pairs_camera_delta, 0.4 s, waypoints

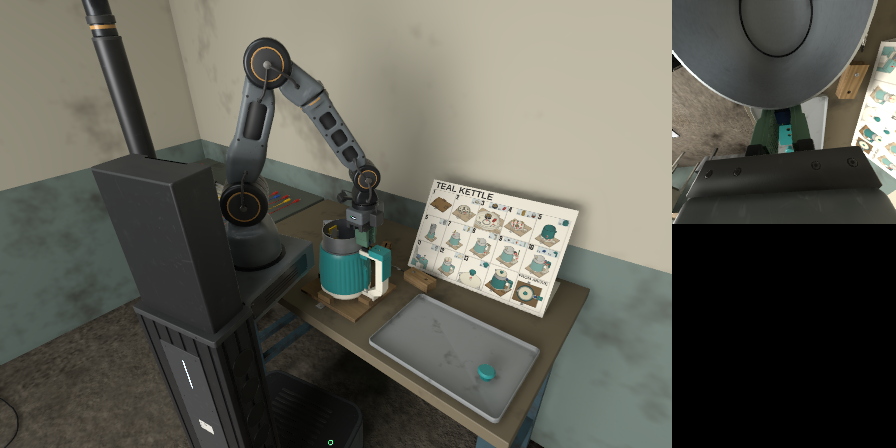R 82 42 1019, 6 88 47, 68 -38 63, 18. Base. Camera 736, -6 -88 -47

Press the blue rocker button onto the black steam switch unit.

position x=-1 y=-2 z=-1 rotation rx=+0.2 ry=-0.2 rz=+0.3 grip=-18 | base forward=+0 left=+0 turn_left=+0.0
